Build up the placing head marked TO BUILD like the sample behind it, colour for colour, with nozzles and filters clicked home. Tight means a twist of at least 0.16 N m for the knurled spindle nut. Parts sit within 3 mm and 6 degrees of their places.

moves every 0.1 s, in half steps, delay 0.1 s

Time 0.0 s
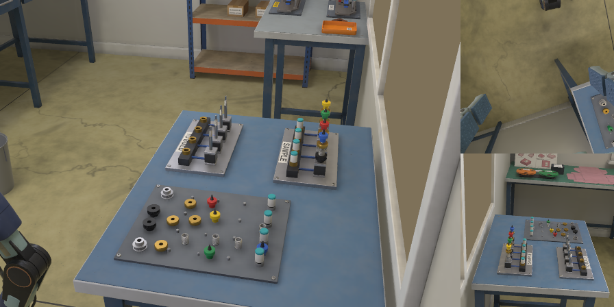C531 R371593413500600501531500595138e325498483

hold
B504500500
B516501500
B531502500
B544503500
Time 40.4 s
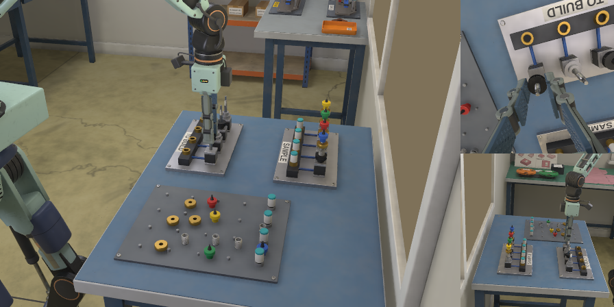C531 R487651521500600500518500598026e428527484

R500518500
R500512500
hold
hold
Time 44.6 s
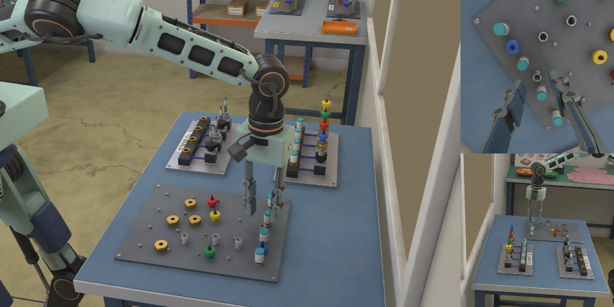C531 R516657454500600500410500543035e434556447

R501524501
R500528500
R500526500
R500520500
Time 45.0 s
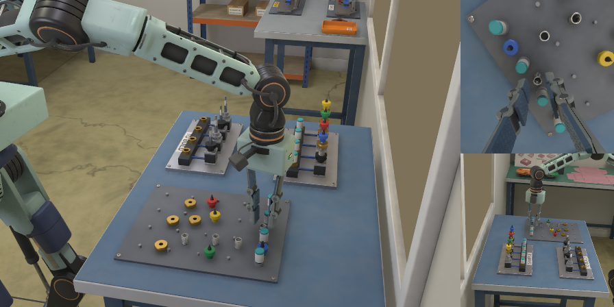C531 R516662454500600500410500543025e435559448

R500514500
hold
hold
hold
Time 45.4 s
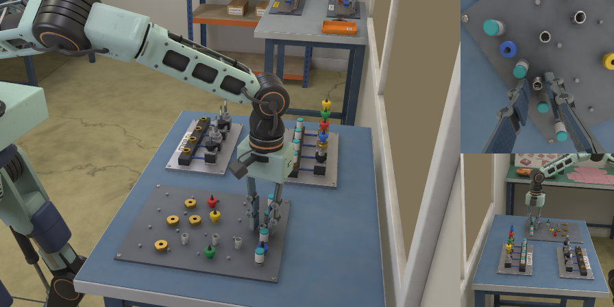C531 R516666454500600500410500543025e436561448

hold
R500500500500500500484
hold
hold
hold
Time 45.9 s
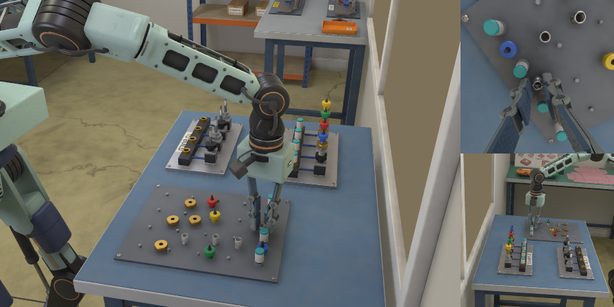C531 R516666454500600500410500543014e436561448

hold
R500500500500500500495
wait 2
R500478500
R499454501500502500500e490478496
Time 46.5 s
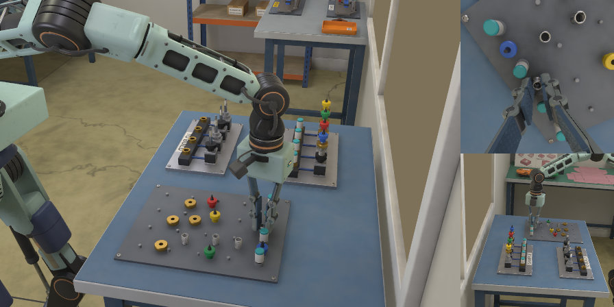C531 R516666454500600500410500543014e436561448

R497430511500514500500
R496420527500526500500
R489432559500530500500
R482454589501530501500
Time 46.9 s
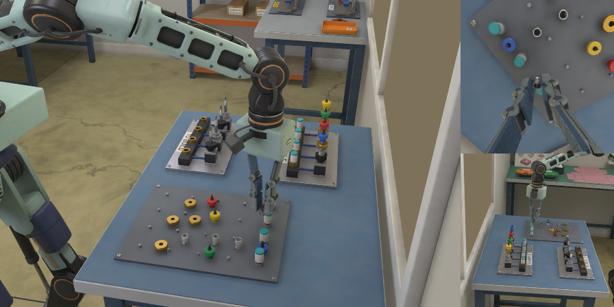C531 R516652457501600500415501552014e433552449

R481468602501532501500
R481472605501532501500
R478476605501530501500e500470545
R479480603501530501500e502476544
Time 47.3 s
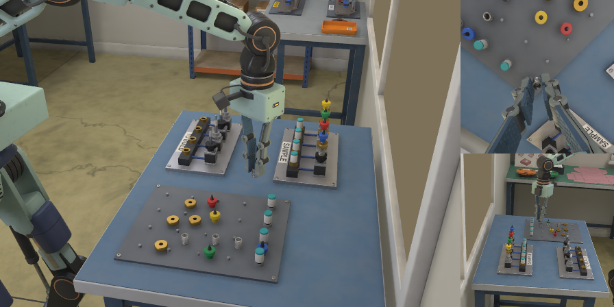C531 R512643478500600500430500571014e432542458

R479480606501530501500e503476551
R481482605500530500500e503478554
R479484606500532500500
R478484605501532501500
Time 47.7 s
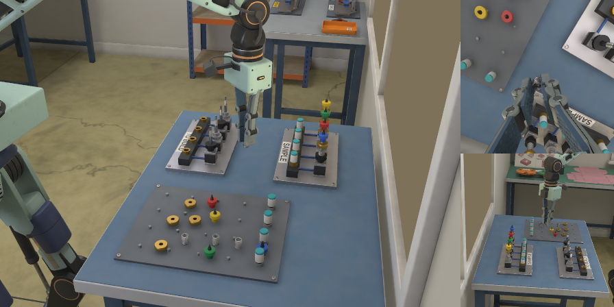C531 R507639501500600500448500585014e432536470

R479484606501530501500
R479486606500530500500
R479488606501532499500
R479490606501530499500
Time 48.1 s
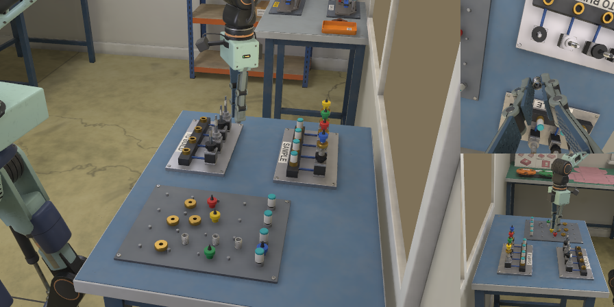C531 R503636524500600500469500595014e433533483

R479492606503530500500
R479496606501530501500e505512561
R479500603500532500500e506518562
R479504598500532500500
